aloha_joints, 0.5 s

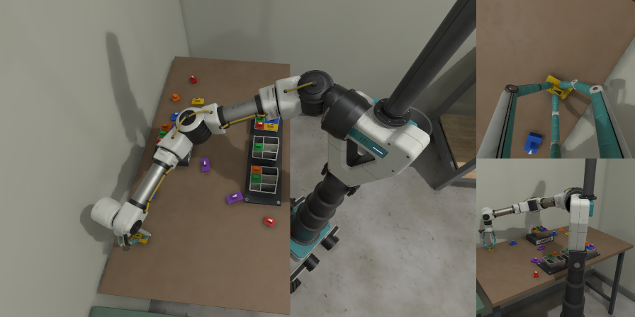R joints 68 40 -79 61 77 -79 75, 678 -402 886, 0 0 -100, 58 -81 0, 19, tips 0 -16 200, 14 7 200, -15 8 199. Torso joints 474. Base. Camera 574 51 1946, -34 -37 -86, -73 68 0
[1.195, 0.703, -1.377, 1.067, 1.338, -1.385, 1.309, 0.11, 0.000, -0.016, 0.200, 0.014, 0.007, 0.200, -0.015, 0.008, 0.199, 0.474, 0.000, 0.000, 0.000]

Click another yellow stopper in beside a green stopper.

[1.195, 0.703, -1.377, 1.067, 1.338, -1.386, 1.309, 0.00, 0.000, 0.000, 0.194, -0.006, -0.004, 0.192, 0.004, -0.003, 0.192, 0.474, 0.000, 0.000, 0.000]
